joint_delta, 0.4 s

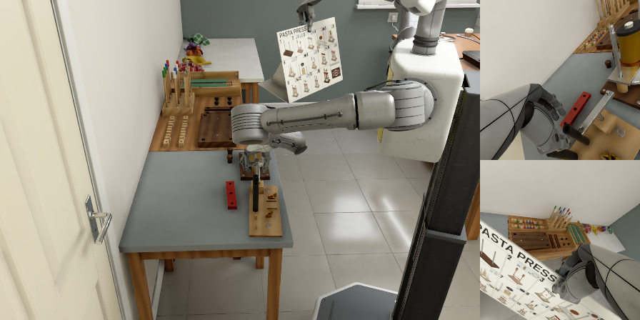R joints 23 112 -13 102 98 -77 39, 501 -624 562, -21 10 -97, 88 -41 -23, 0, tips 17 44 134, 26 56 136, 7 56 135, -11 46 60. L joints 77 25 -109 111 29 -79 125, 547 -41 163, 0 0 -100, -100 -3 0, 36, tips 14 -25 134, 26 -77 135, 7 -77 135, -11 -44 71. Torso joints 853. Base. Camera 146 1249 1007, 29 -81 -51, -94 -34 0

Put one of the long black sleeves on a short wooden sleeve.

R500500501499501499499500t499547470i490468480m497478485r500500500 L471490489464475523494501t500500500i500500500m500500501r500500500 B500500500
